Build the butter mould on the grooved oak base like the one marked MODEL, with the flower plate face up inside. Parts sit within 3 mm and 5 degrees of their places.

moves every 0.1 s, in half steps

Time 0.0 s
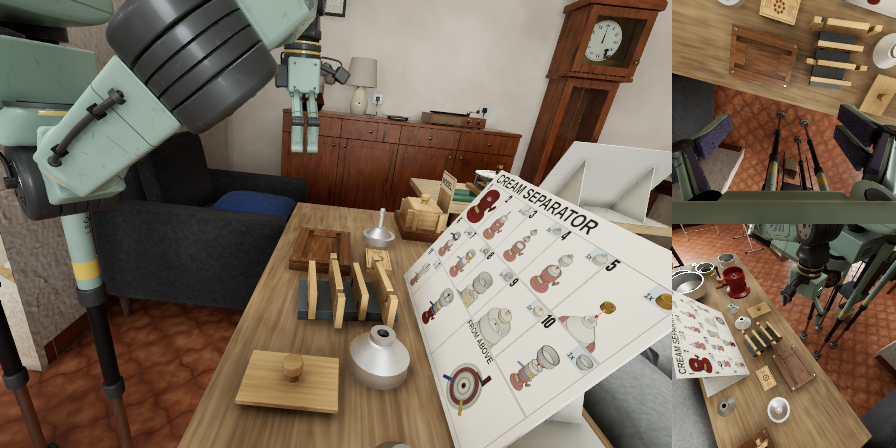C521 R484523408503600505522504402120e471495322

hold
B500501500
B499505500
B497511500
B496516500
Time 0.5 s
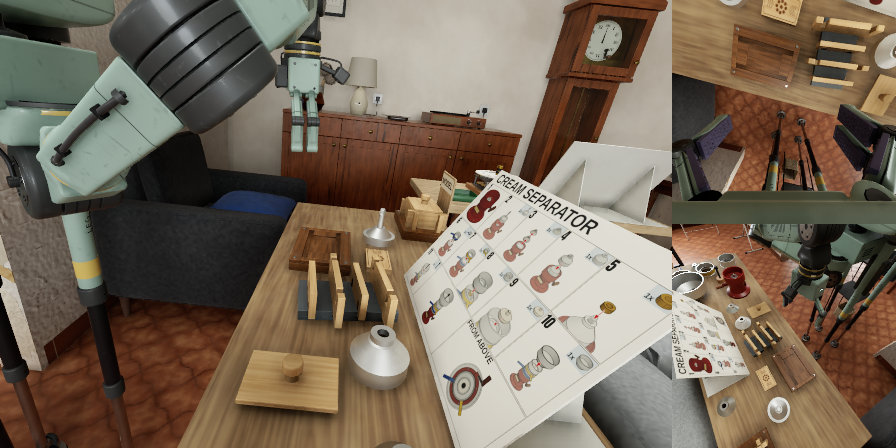C521 R484523410503600505522504402120e471495324

B495521500
B494525500
B494529500
B493532500
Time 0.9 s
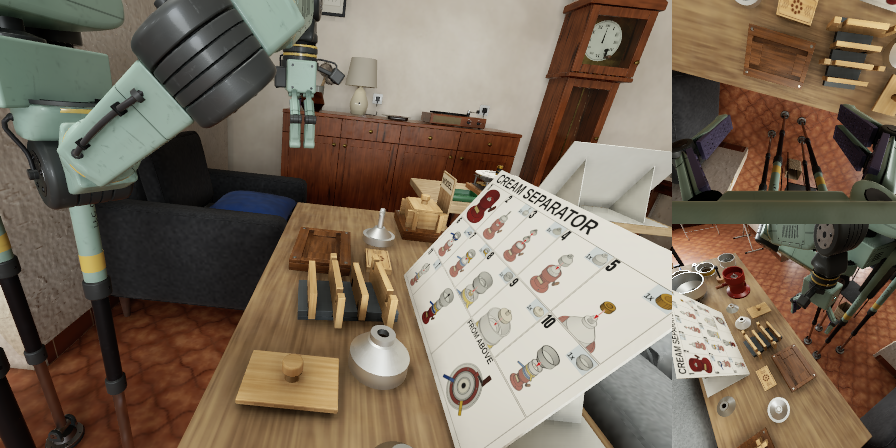C521 R481523421503600505522504402120e469495335

B492536500
B491538500
B490541500
B490542500
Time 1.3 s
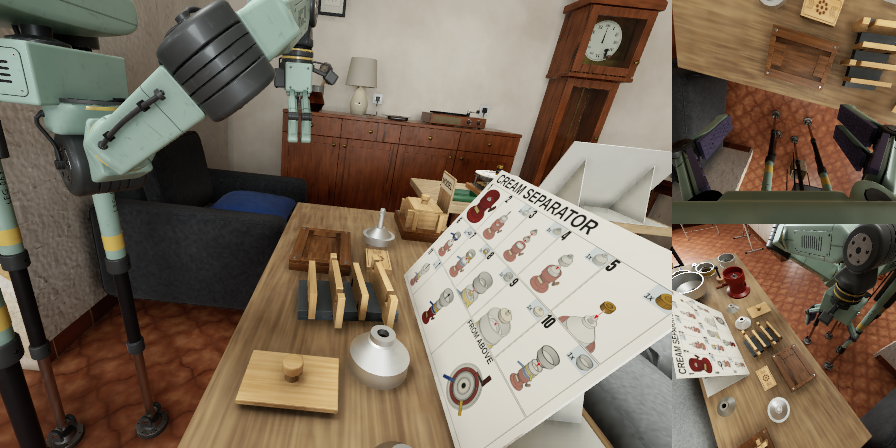C521 R478523438503600505522504402120e465495352

B490542500
B491541499
B491542499
B491540500
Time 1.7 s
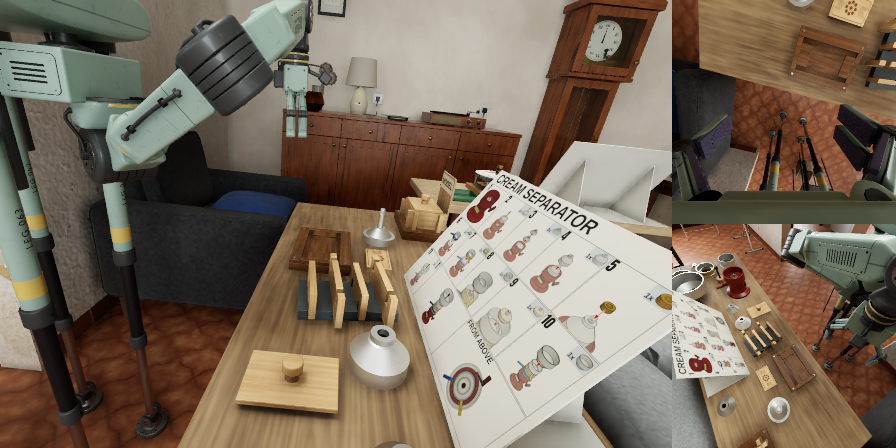C521 R475523454503600505522504402120e462495370

B491538500
B491535500
B492532500
B493529500
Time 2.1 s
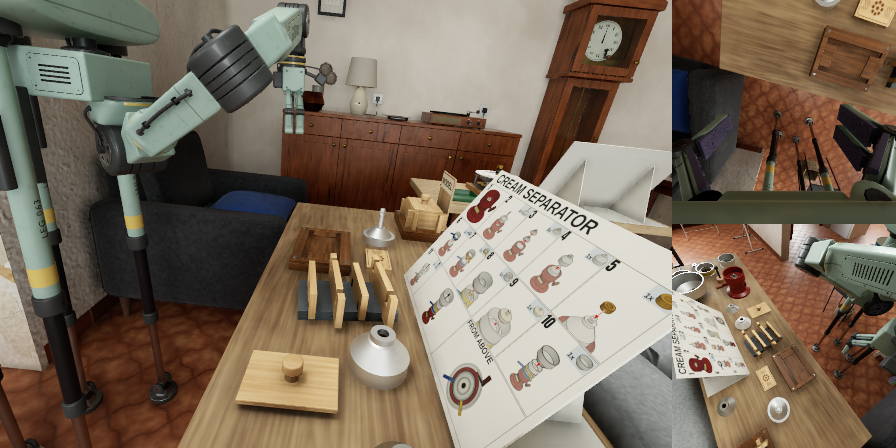C521 R471523473503600505522504402120e459495386

B495525500
B496520500
B496516500
B497510500
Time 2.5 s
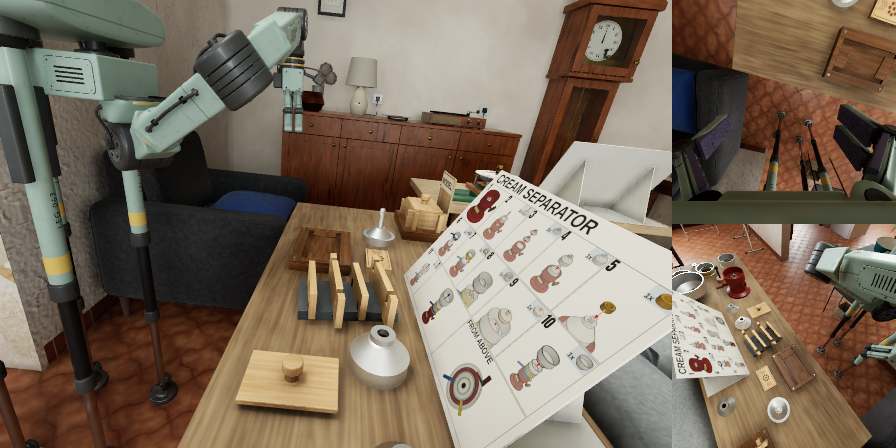C521 R469523482503600504522504402120e457495396

B499505500
hold
hold
hold
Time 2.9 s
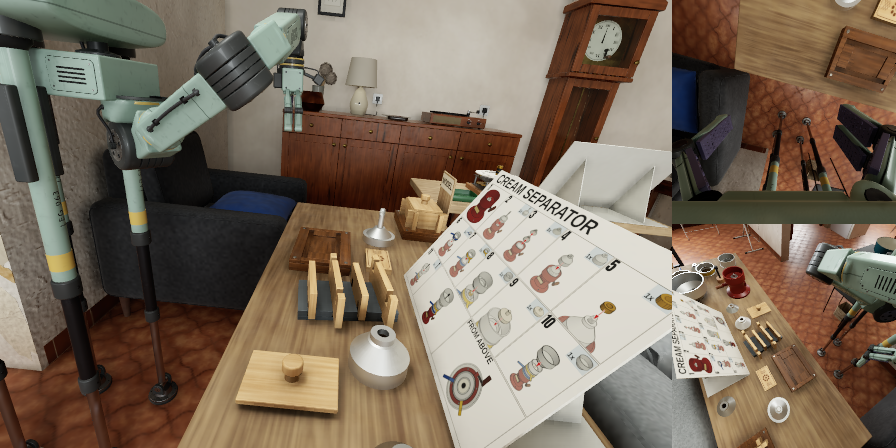C521 R469523483503600505522504402120e457495397

hold
hold
R509506493500506500500
R517512485500514500496
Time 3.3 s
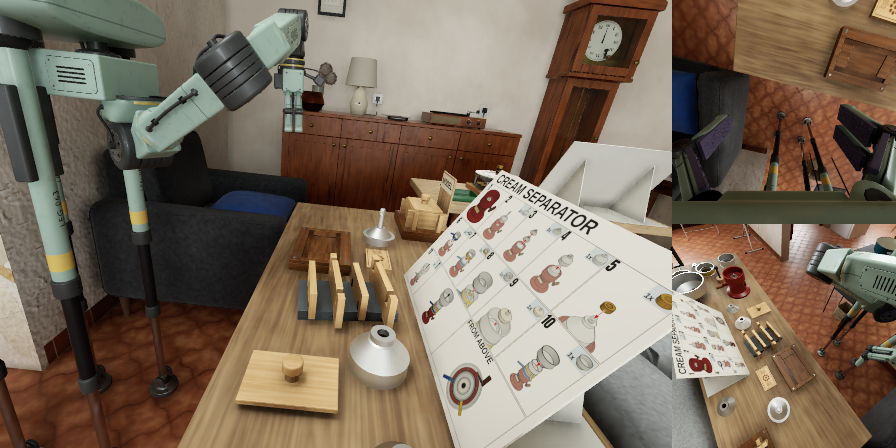C521 R470524482503600504518504402120e456495396

R530518474500524500500
R538522467500532502494
R545526461500536502500
R547528459500536500496
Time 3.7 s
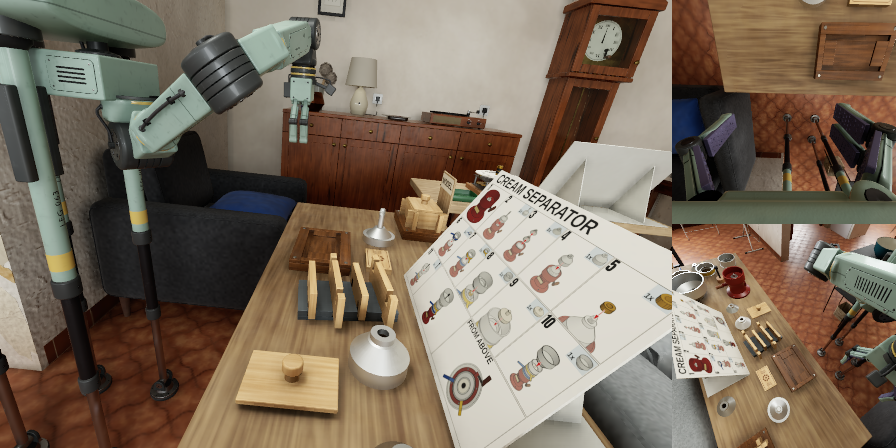C521 R477528476503600504498504400113e454496391

R547530459500538500500
R547530459500538502496
R549528459500538500500
R545528461500536500497
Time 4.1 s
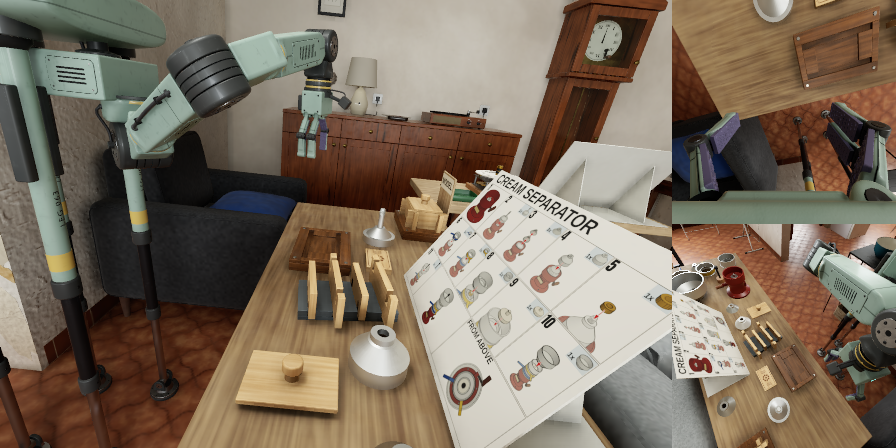C521 R488535467503600503470504405107e450498386

R545528459498536500500
R547530457498538500496e495512486
R547528459500538500500
R547528461500536500496
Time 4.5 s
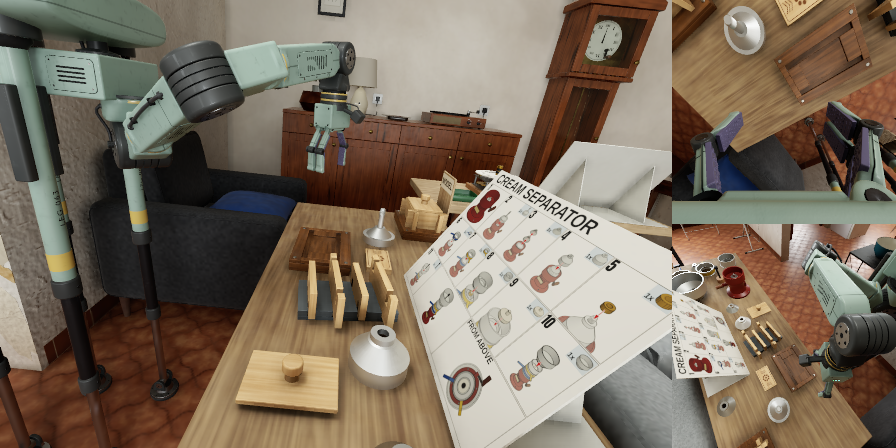C521 R500542457503600502441503419099e449500383

R547530459500538500500
R547530459500538502497
R549530459500538500500
R547528461500536500496
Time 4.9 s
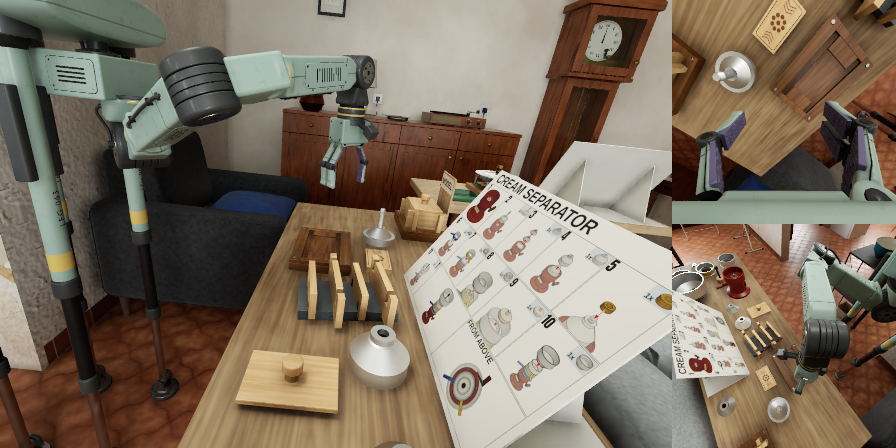C521 R510548448502600501420502440094e449502381

R545528459500536500500
R545528459498536500496
R547528459498538500500
R547530461500538500497
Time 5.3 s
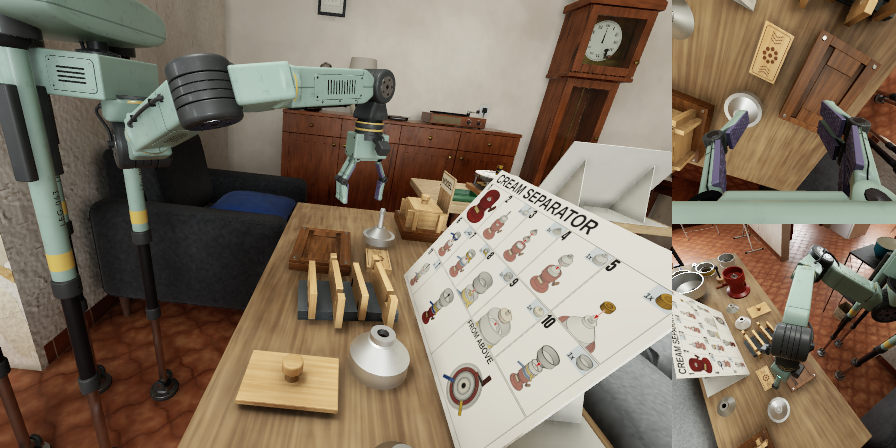C521 R519554440501600500408501461087e450504381

R547530461500536500500
R547528459500536500497
R543530463500536500500
R540534465498536500500
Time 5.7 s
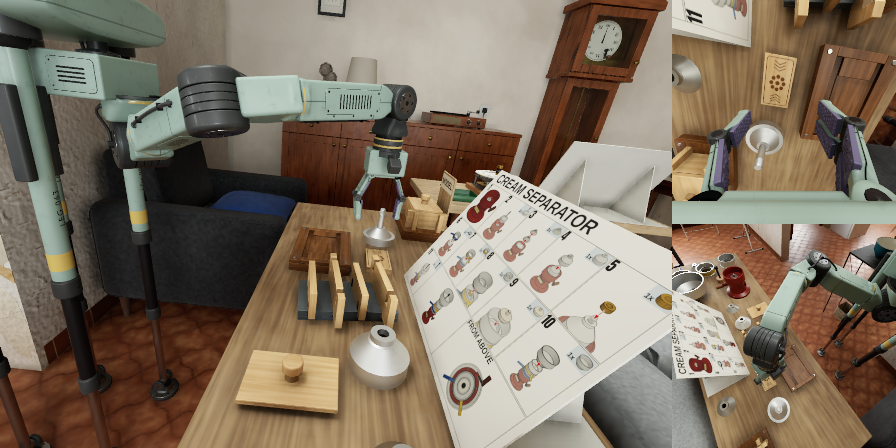C521 R530562430500600501400500492082e453507383

R534542470498530500500
R526548478500522500500
R515546487
R509538493498502500497
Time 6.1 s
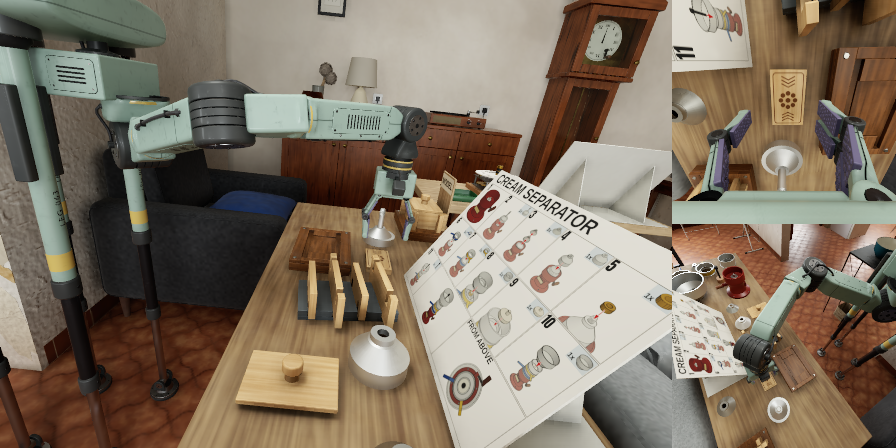C521 R535571426499600500400499505082e455512384

R502524498
R500514500500500498500
hold
hold
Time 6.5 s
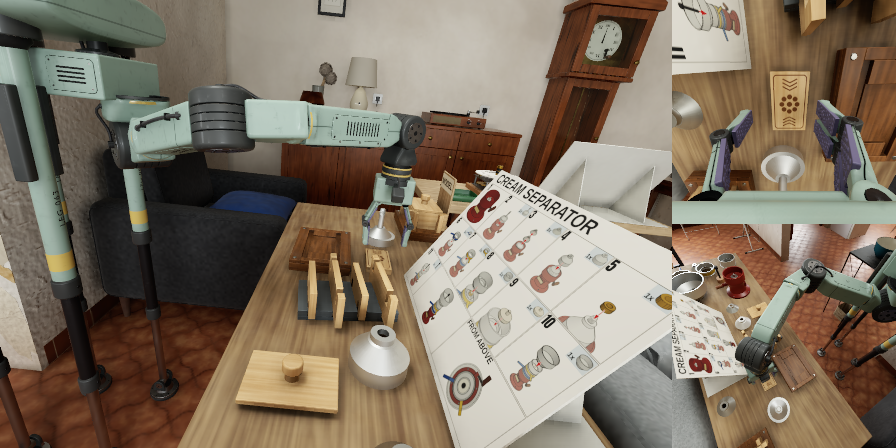C521 R535574425500600500400500505079e455514383

hold
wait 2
R498512500
R494528500
R490540499
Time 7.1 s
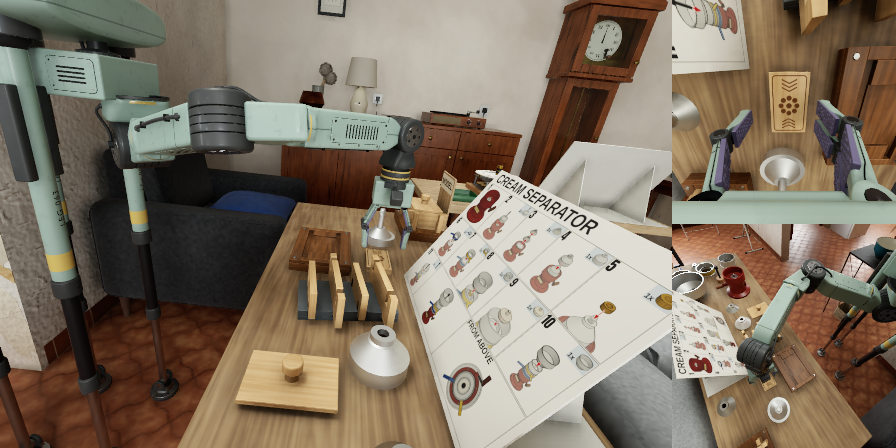C521 R535577425500600500400500505079e455515382

R488544499500498500500
R492536499
R498526498500500500467
R500516500
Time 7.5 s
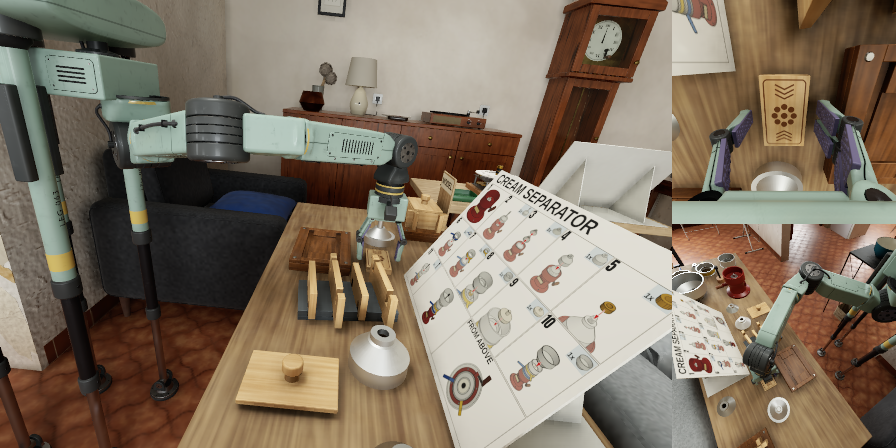C521 R533585425500600500400500505079e455518381

R500508500
hold
R500502500
hold
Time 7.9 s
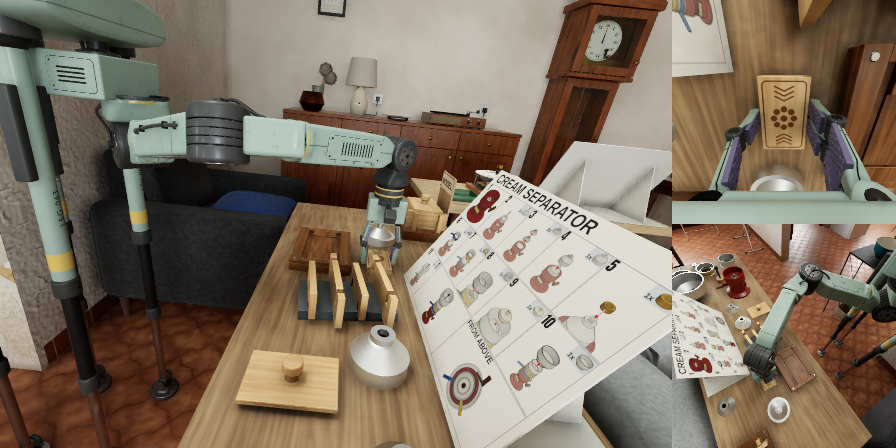C521 R533586425500600500400500505058e455518380

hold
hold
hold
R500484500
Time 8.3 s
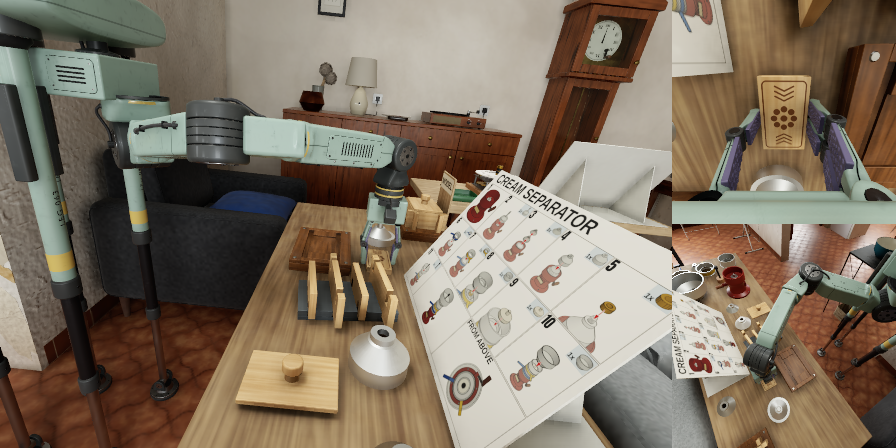C521 R533586425500600500400500505057e455518381

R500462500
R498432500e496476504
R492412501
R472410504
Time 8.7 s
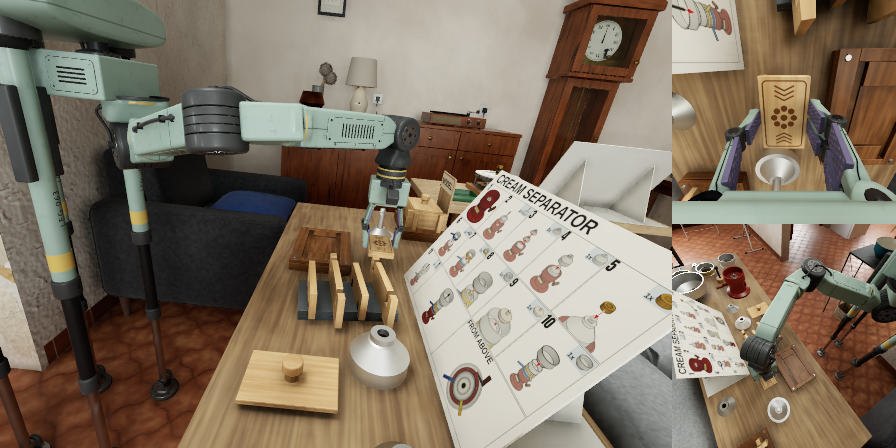C521 R532573425500600500400500505058e453513381

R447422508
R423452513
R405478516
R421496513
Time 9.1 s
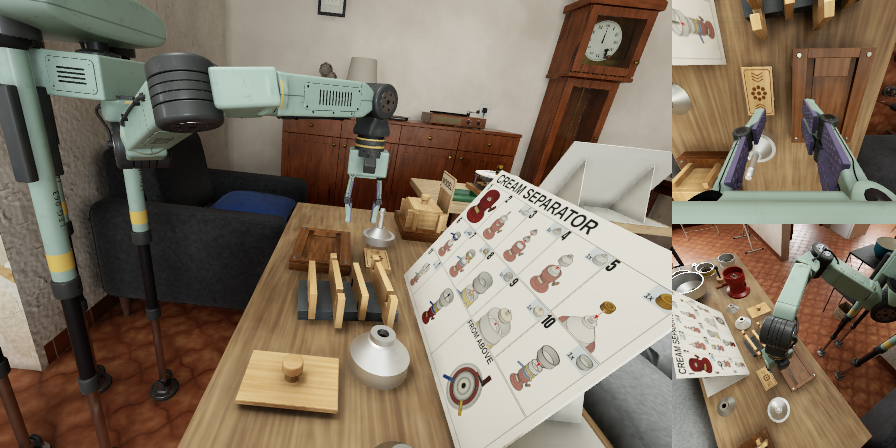C521 R517561428501600499400501505046e443504375

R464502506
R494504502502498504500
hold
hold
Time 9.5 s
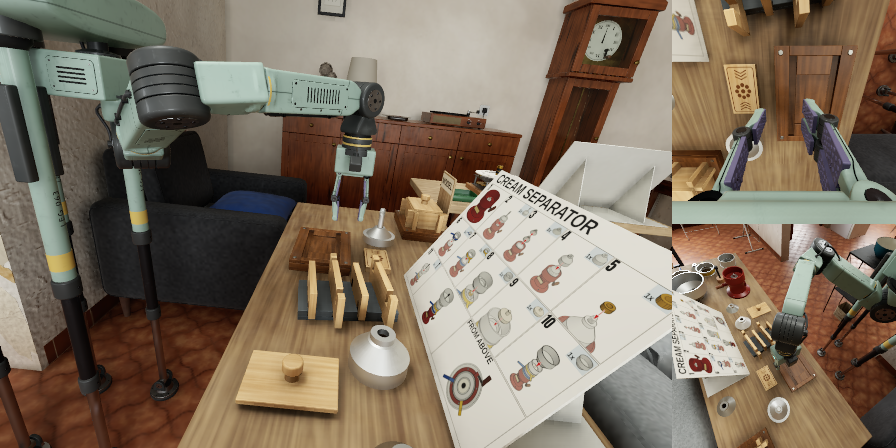C521 R512561429500600500400500504046e441504373

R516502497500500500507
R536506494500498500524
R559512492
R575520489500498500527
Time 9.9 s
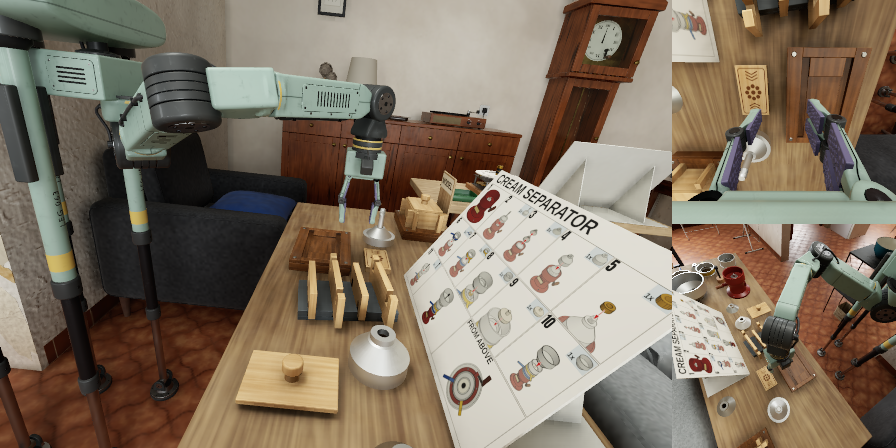C521 R520562427499600500400499503061e445506376

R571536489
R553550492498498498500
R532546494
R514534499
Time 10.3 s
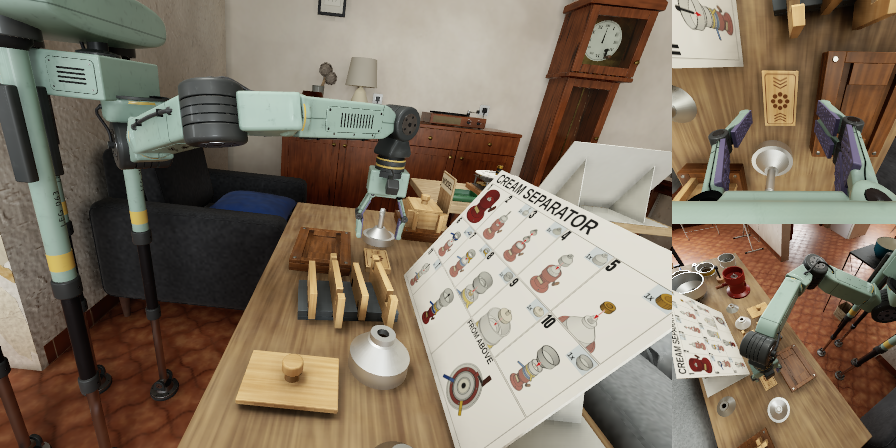C521 R531570426499600500400499502080e453512381

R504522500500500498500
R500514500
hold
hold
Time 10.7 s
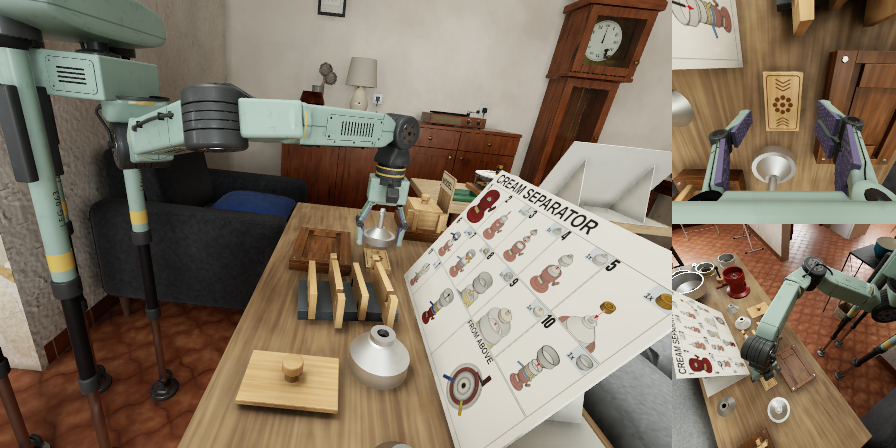C521 R532575425500600500400500502080e453513381

hold
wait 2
R500512500
R500526500
R502540500
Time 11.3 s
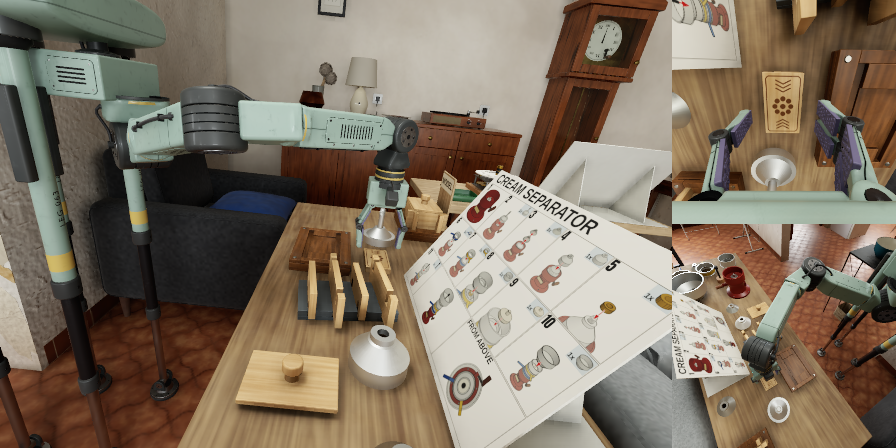C521 R532577425500600500400500502080e453514381

R502544498500502500500
R502536500
R500524500500500500466
R500514500
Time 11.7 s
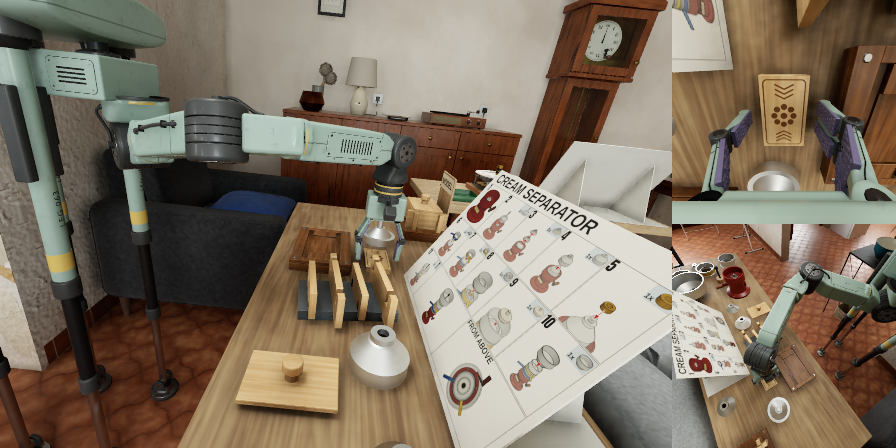C521 R532584425500600500400500503080e454518380

R500508500
R500504500
hold
hold
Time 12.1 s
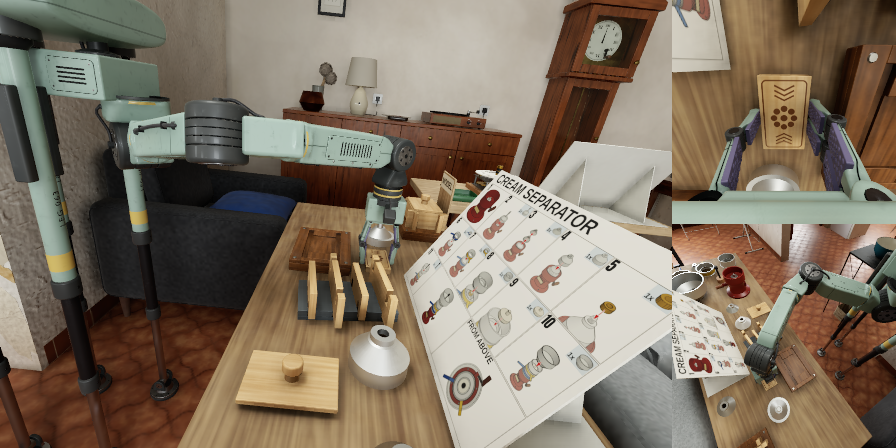C521 R532586425500600500400500502058e454518380

R500482500
R500460500
R498434500
R492416499
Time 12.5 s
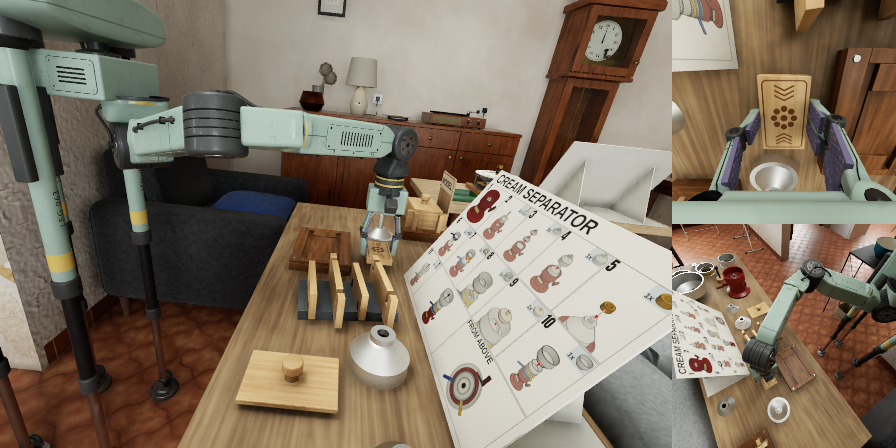C521 R532578425500600500400500502057e453515381

R474412504
R449424509e467462484
R423450513500502502500e452470469
R407478516e444476462
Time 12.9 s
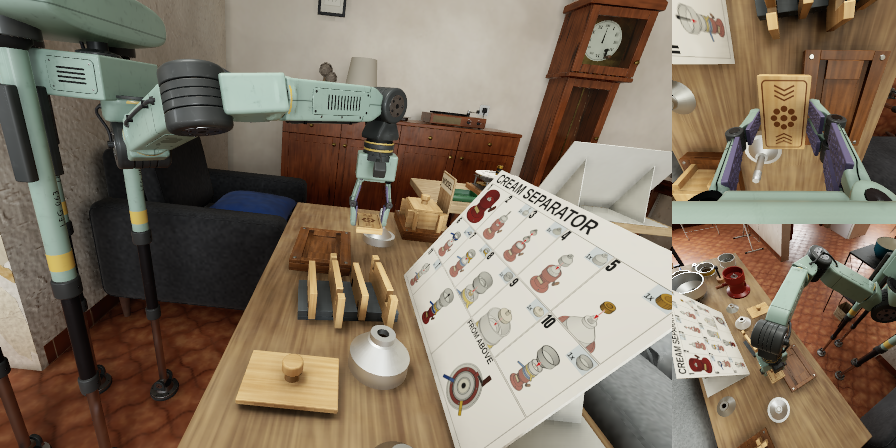C521 R524563427501600500400501503057e446506377

R401498517e442484462
R405510516500502502500e453510461
R425534513e471538462
R455552507e488544473
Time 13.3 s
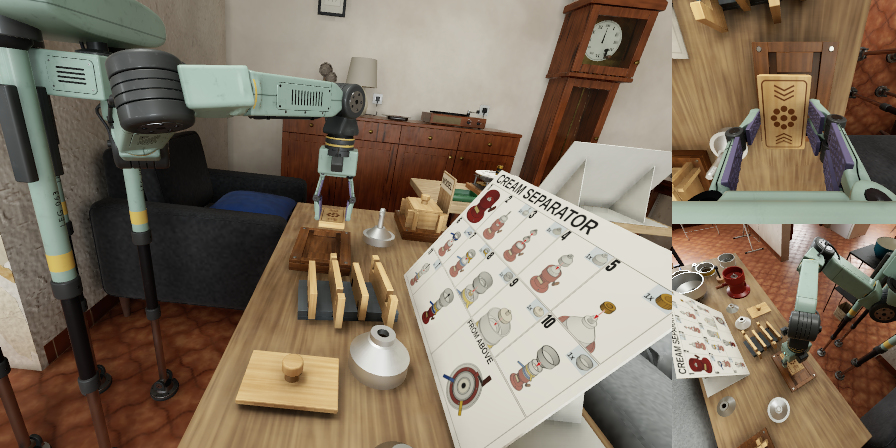C521 R503563430501600499400501504057e436507369

R478552504502500502500e495530486
R494538504
R498524500
R500514500
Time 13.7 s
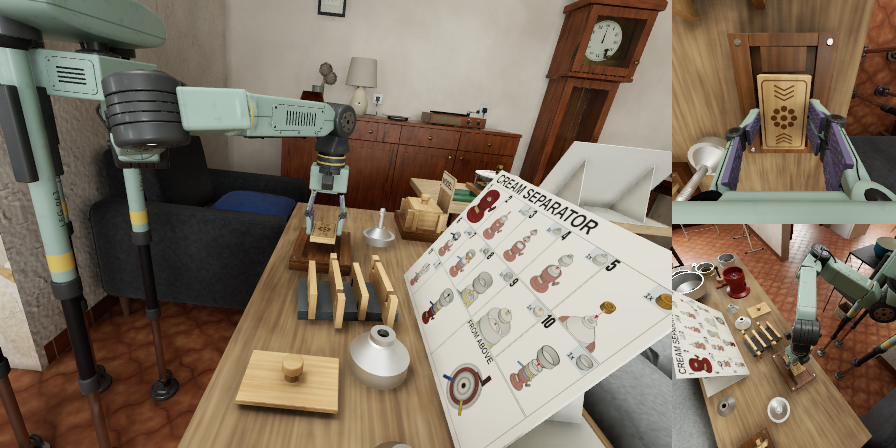C521 R499573431500600500400500504057e436512367

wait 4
R500500500
hold
hold
R500502500
R500506500502500500500
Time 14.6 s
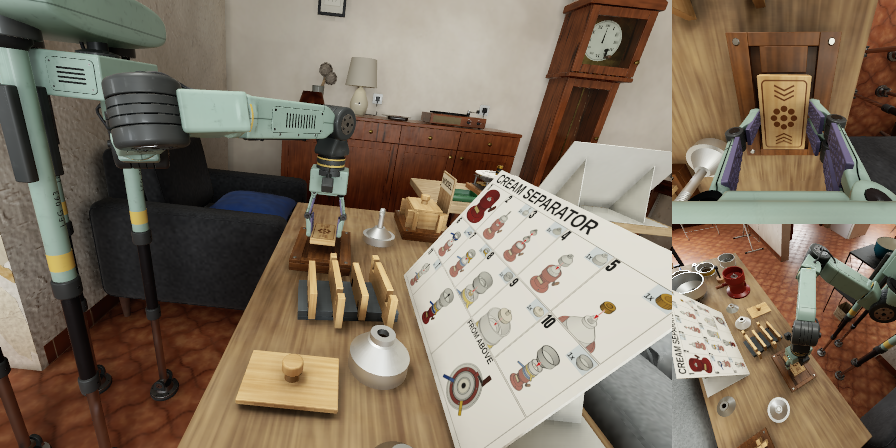C521 R499574431500600500400500504057e436512367

R500510500504500500500
R500512500504498500500
R500512502504498500500
R500510502
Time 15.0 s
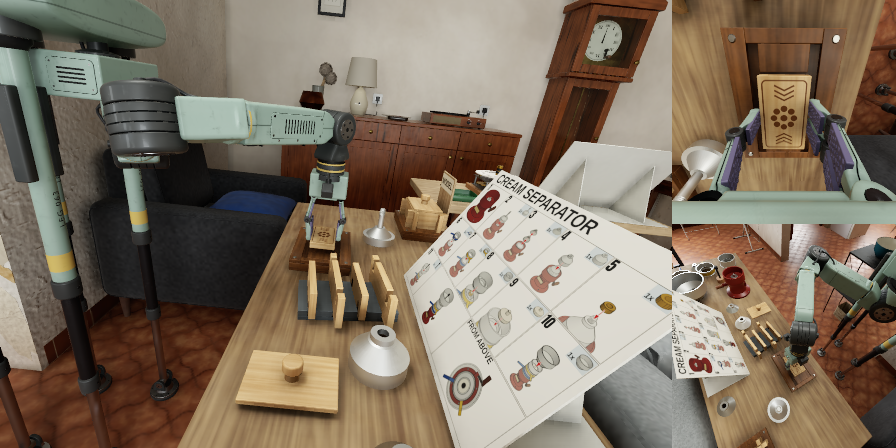C521 R499577431500600503400500503057e435514366

R500510500504500498500
R500510498
R500508498502500500500
R500504498
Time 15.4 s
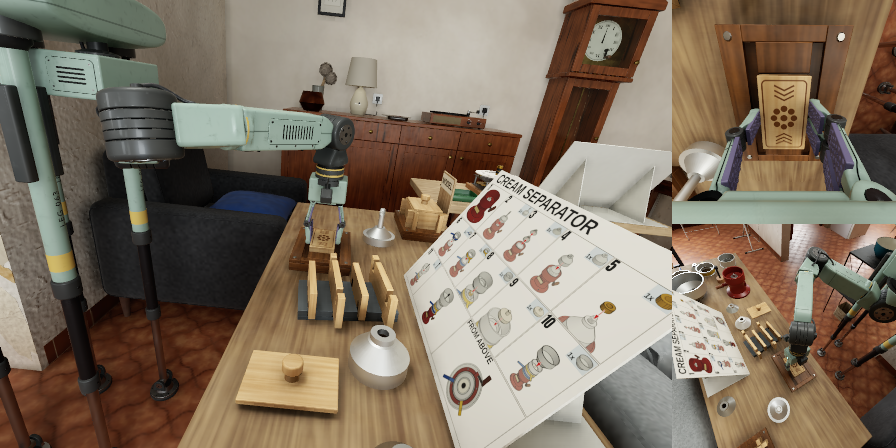C521 R499579431500600505400500503057e434516365

R500502496
R500504498496500500500
R500504500494500500500
R500506502494500500500
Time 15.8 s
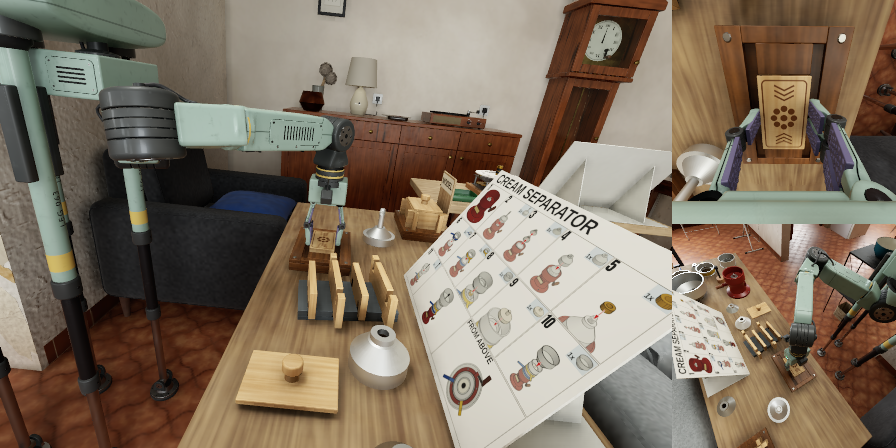C521 R499579431500600503400500503057e435516365

R500504502494500500500
R500504502
hold
hold
